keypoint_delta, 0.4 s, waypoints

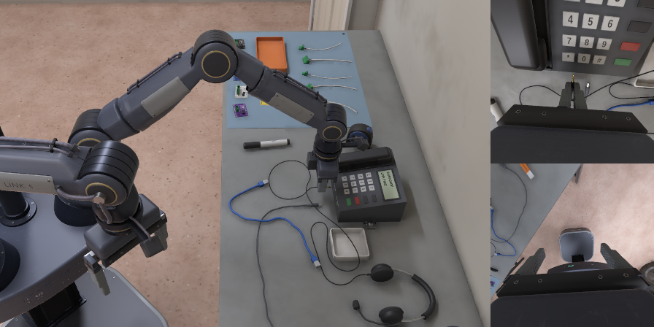R -184 758 492, 0 100 0, -69 0 -72, 110. L 203 1050 922, 0 100 0, 2 0 -100, 5. Camera 1888, 0 72 69, 100 0 0

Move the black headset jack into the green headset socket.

R500500500500500499500500500 L499475475501500505501500495
